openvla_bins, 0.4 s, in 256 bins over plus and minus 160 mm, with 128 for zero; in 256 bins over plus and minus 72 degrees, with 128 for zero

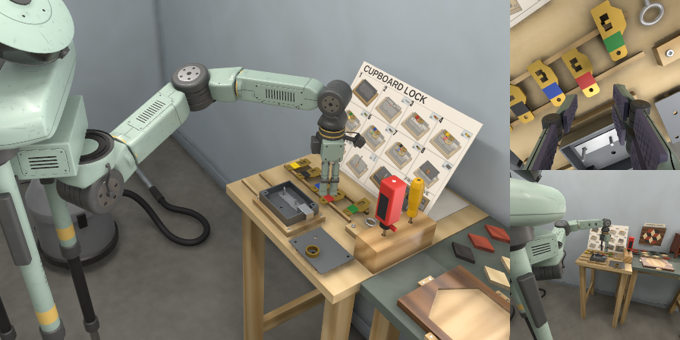R 186 33 1434, -1 82 57, 5 57 -82, 43. Base. Camera 932, 0 -82 -58

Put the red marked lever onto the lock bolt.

148 125 144 128 96 105 91 128 128 128
